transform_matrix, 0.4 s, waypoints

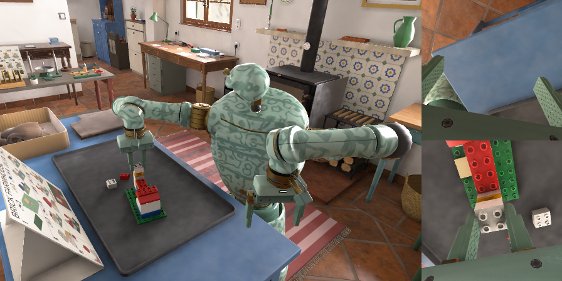R 477 -308 124, 0 -1 -100, 81 -58 1, 30. L 567 196 182, 1 0 -100, 53 -85 1, 110. Base. Camera 1105 281 664, -80 -39 -46, -46 89 4
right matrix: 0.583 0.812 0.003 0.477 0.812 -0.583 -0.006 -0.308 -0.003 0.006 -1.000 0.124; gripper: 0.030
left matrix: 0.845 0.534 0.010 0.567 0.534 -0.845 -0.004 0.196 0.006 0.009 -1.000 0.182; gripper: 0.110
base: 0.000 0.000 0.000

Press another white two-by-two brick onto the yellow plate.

right matrix: 0.583 0.812 0.003 0.477 0.812 -0.583 -0.007 -0.307 -0.004 0.007 -1.000 0.115; gripper: 0.000
